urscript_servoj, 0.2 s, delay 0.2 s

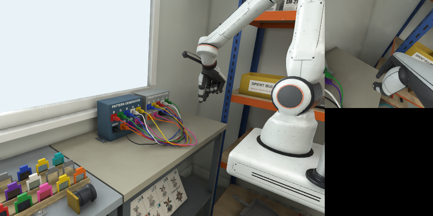R joints 11 -3 133 -65 55 103, 470 -200 160, 14 1 -99, -1 -100 -1, 4, tips 22 48 176, 22 85 178, 9 62 105, -14 57 94, -31 55 84. Torso joints 486. Base. Camera 6 783 427, 56 -77 -30, -79 -61 6
servoj([0.1901, -0.0500, 2.3236, -1.1363, 0.9611, 1.7911])
rq_move(247)
set_thumb([0.022, 0.048, 0.176])
set_index([0.022, 0.085, 0.178])
set_middle([0.009, 0.062, 0.105])
set_ring([-0.014, 0.057, 0.094])
set_little([-0.031, 0.055, 0.084])
set_torso([0.486])
set_base([0.000, 0.000, 0.0000])

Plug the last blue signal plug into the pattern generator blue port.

halt
